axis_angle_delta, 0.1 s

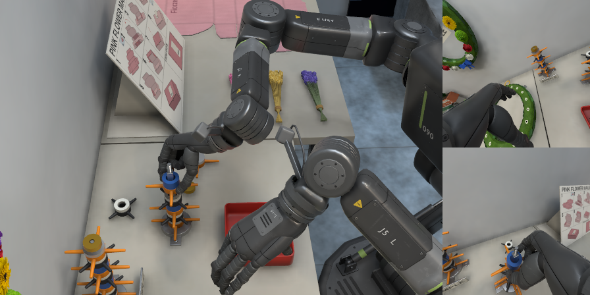R 648 -139 146, 46 20 -87, 41 -91 0, 20, tips 15 21 124, 15 67 126, 6 44 66, -10 42 59, -21 41 53. L 599 147 238, 0 0 -100, -100 0 0, 96, tips 15 12 123, 21 -106 124, 4 -106 125, -13 -107 122, -28 -104 102. Camera 811 560 973, -25 -65 -72, -93 37 -1

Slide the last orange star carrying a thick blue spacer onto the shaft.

right position: 0.0 0.0 -1.9; gripper: 0.5; thumb: 0.0 0.5 -0.1; index: 0.1 -0.6 -0.1; middle: 0.0 0.0 0.0; ring: 0.0 0.0 0.0; little: 0.1 0.0 0.0
left position: 0.0 0.0 0.0
